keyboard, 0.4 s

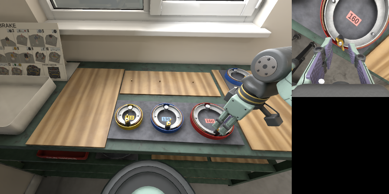R 276 395 225, 0 100 0, 84 0 54, 35. Base. Camera 493, 0 74 67, 100 0 0

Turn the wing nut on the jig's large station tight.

> f19 w1
